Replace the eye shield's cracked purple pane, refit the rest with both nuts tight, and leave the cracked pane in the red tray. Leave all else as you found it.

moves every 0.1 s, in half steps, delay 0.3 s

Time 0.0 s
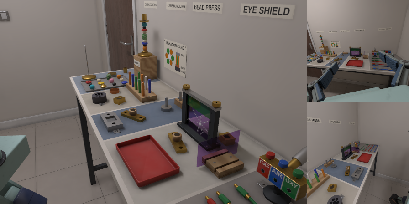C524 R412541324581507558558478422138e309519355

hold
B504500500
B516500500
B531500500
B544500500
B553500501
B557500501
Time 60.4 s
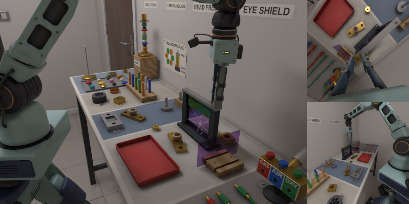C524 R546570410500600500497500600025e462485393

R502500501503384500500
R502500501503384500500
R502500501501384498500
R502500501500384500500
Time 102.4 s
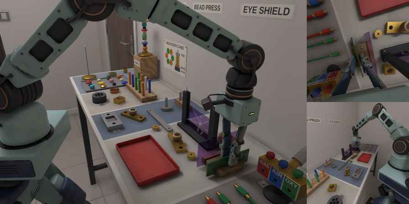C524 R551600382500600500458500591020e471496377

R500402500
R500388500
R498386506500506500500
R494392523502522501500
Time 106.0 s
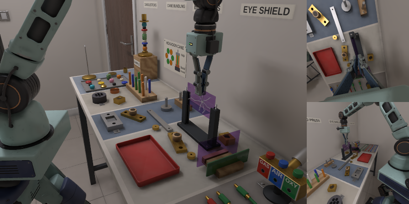C524 R538566429500600500590500543003e455480404

R470462476495500509500
R441492452492500519500
R419516435487500526500
R411530428486500530500
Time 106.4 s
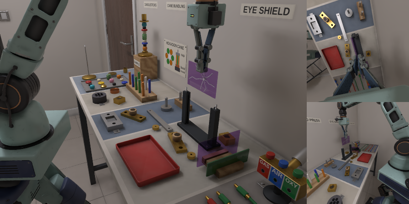C524 R537547429500600500590500543003e453478405

R409536429486500530500
R410542427485500531500
R416556432484498533500
R423572440482500535500
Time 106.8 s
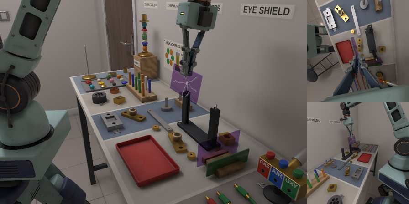C524 R522549416483598492589519542003e448475402

R437590451481500536500e548526495
R452602461483500537500
R470608476484498533500
R483600489486498527500
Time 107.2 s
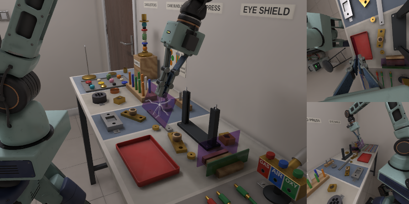C524 R503561402461590481581544539003e448475401

R493576497491500518500
R498548499495500509500
R500520500499500504500
hold
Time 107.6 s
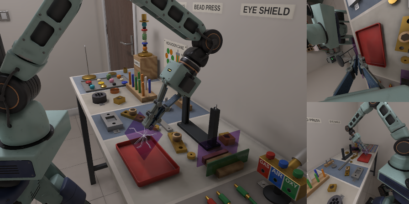C524 R496583396440574471567567532003e464486402

R500500500
hold
hold
hold
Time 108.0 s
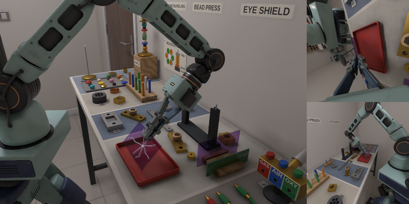C524 R495590396436570469563571531003e469491403

R500510500
R500522500
R500528500
R500528500
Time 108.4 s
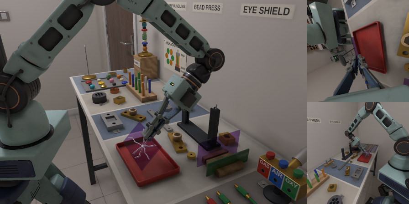C524 R495590396436571469564571531003e469491403

R500522500
R500514500
R500506500
R499502502498500499540
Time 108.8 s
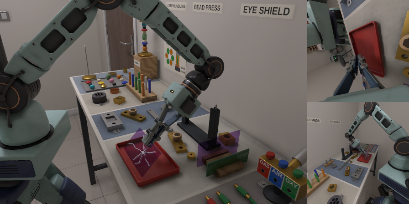C524 R495596396436570469563571531003e472494403

R500500500500500500540
R500500500500500500540
R500500500500500500540
R500500500500500500540
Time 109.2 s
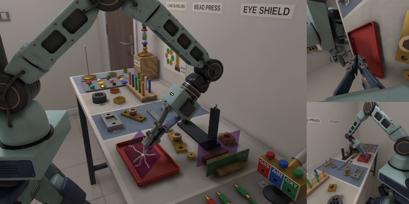C524 R495597396436570469564571530008e472494404

R500500500500500500540
R500500500500500500540
R500498500500500500526
hold
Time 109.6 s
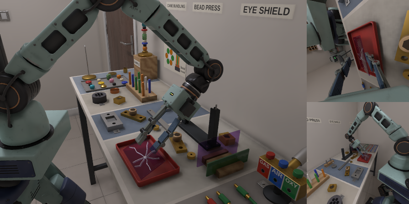C524 R495598396436570469564571531061e472494404

R500500500
hold
hold
hold
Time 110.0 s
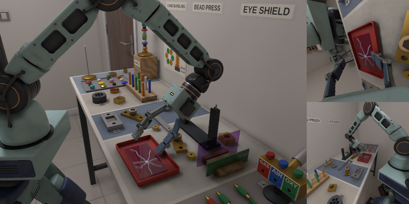C524 R495597396436570469564571530094e472494404

R503484503501500498500
R507462503504500495460
R515428504508496491460
R526410503517488488460
R548424498533468488460
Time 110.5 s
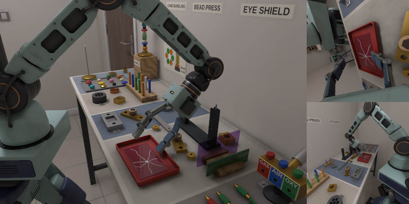C524 R496595396437571470564570531094e472494404

R569450491547450489460
R578472489551436487467
R578480489551430485500
R576484489545428482500
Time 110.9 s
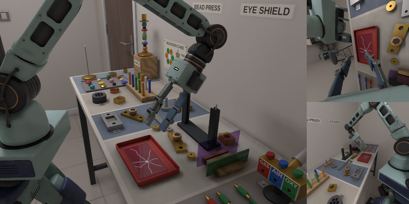C524 R504579396448582474563557553049e463485401

R578484489541426481500e490494458
R580484487536424478500
R578488486532424477500
R576500492527426476500
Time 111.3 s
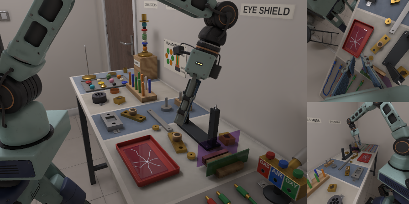C524 R521574394470594485528524593023e460482393

R573518495522434476500
R555538498512454482500
R539552503507472488500
R523560506502486494500
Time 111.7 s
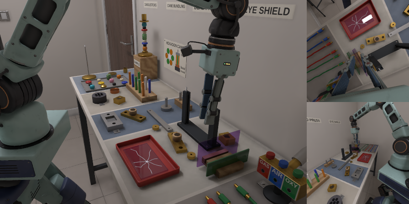C524 R537573391492600496475502597023e459482384

R515558504
R509548505
R507538503
R503522503501500498500
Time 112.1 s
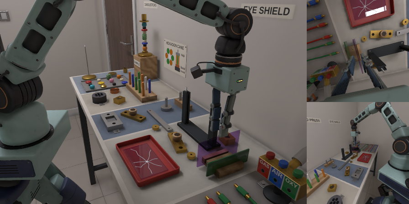C524 R545584392499600500457500590023e463487381

hold
R500498500
hold
hold
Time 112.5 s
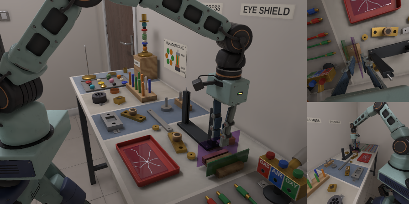C524 R547591392500600500457500590023e466490381

hold
R500500500500500500476
hold
hold
hold
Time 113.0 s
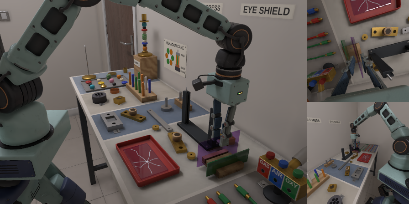C524 R547591392500600500457500590023e466490380

hold
hold
R500498500
R500488500
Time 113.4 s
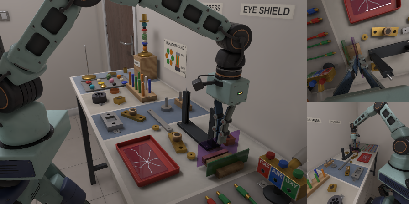C524 R547591393500600500457500590003e466490380

R500474500
R500454500
R500432500
R500408500
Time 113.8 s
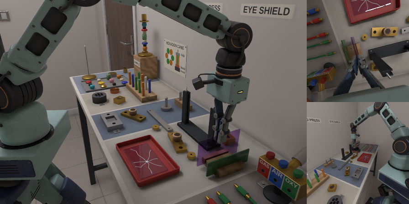C524 R547589392500600500457500590003e466489381

R500390500
R500384500
R499386504500504500500e489492507
R495400522498528499500e492490517
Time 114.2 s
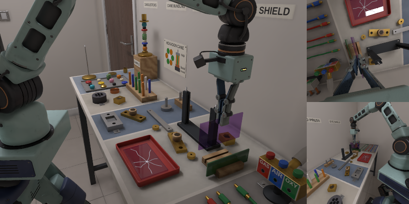C524 R547573392500600500457500590003e462486382

R489420542497554500500
R483456566497576500500
R481490577497592497500
R480508582498598496500
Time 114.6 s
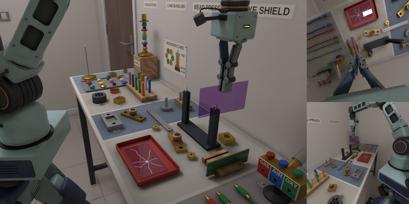C524 R546550396501600500471500596003e459483384

R480510582498600496500
R480510579498598496500
R480508576499594494500
R481508565499580494500
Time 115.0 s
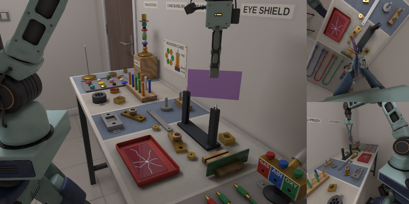C524 R542547412501600497537502593003e456480394

R487508548501562496500
R494510526501536498500
R498512509
R500510500500502500500
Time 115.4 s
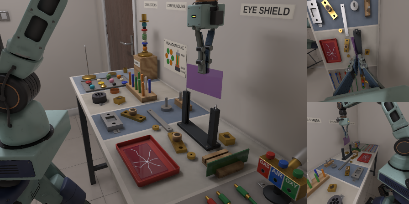C524 R538549427502600494585501552003e453478403

hold
hold
hold
hold
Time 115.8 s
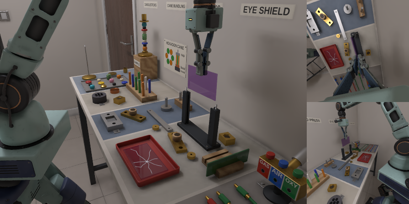C524 R538552430502600495591500542003e453478405

R500500500
R500504500
R500508500
R500510500
R500510500
R498510499
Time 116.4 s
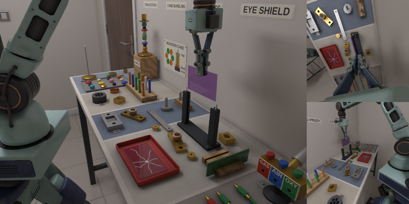C524 R538552430502600495590500543003e453478405

R498510499
R500510500
R502508501
R500508503
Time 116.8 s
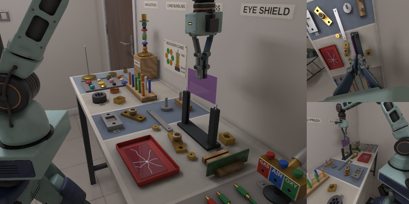C524 R537555429502600495590500543003e453478405

R497506503
R497504503502500501500
R499502502506500502500
R501504496507500503500
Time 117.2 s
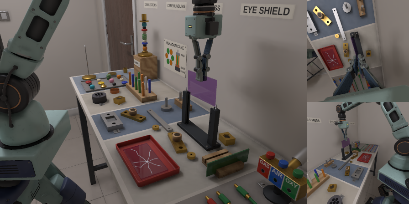C524 R538557430502600495590500543003e454478405

R501506496507500503500
R503508497
R501506498
hold
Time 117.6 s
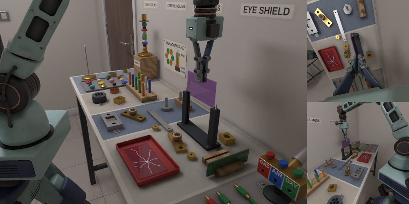C524 R538558429500600499590500543003e454479404

hold
hold
R500500500
R500506500
R500518500
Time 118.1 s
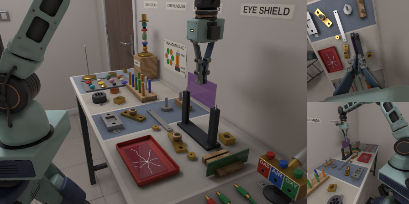C524 R538559429500600499590500543003e455479403

R500540500
R500564500e512508494
R500580500e518510494
R500584500e520512498
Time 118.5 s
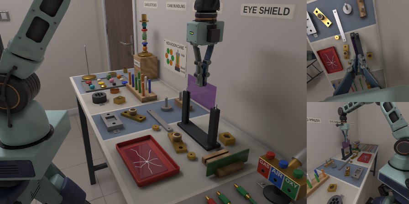C524 R538562429500600499590500543003e455479403

R500580500e519514502
R498572499e519516502
R500552500e514512501
R500532500e510508500
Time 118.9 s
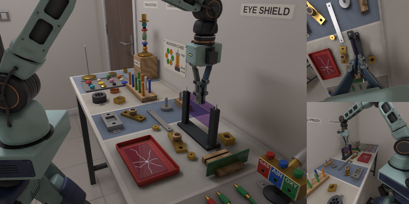C524 R538579429500600499590500543003e458481403

R500514500
hold
hold
R500500500500500500518
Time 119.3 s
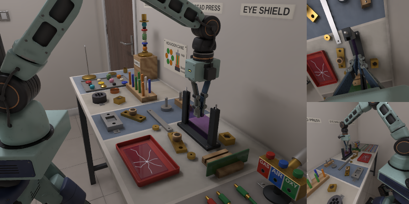C524 R538589429500600499590500543003e462484403

hold
hold
hold
hold
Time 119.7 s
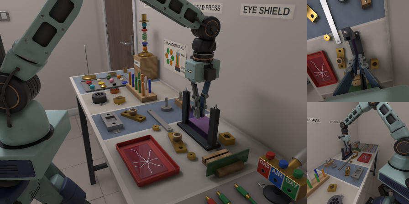C524 R538590429500600500590500543012e462484403

hold
R500490500
R500474500
R500444500
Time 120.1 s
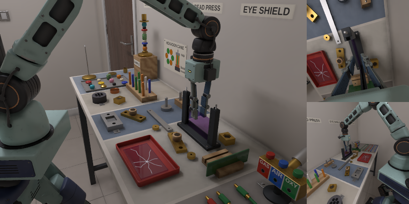C524 R538590429500600500590500543024e462484403

R500412500
R502392491500490500496
R507390472500472500500
R518416443499446502500
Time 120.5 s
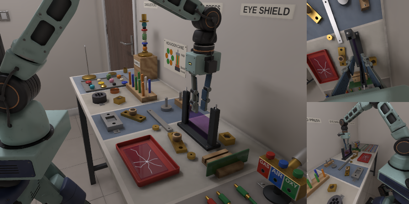C524 R538581429500600500590500543024e460483403

R528462412499416502500
R534492391499396502500
R535502384500392503500
R534506388502392501500
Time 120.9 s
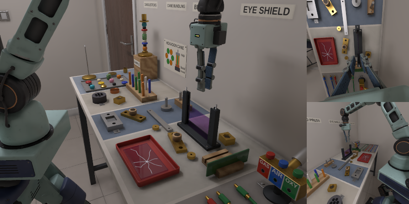C524 R540560421501600499574500567020e456479400

R535516390500390500500e526530433
R530542403498404499500
R522580428500430500500
R513608459500456500500
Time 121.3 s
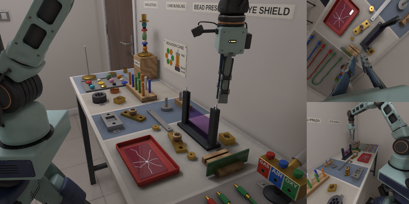C524 R547561396500600500503500600020e460483388

R507622482
R500612497498496499500
R499588502
R499566502
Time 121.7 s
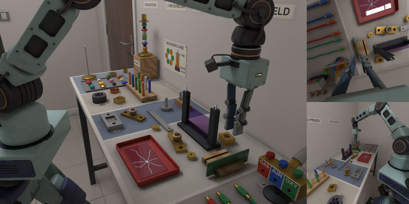C524 R552579382499600501458499591020e466490377

R499546502
R499530502
hold
hold
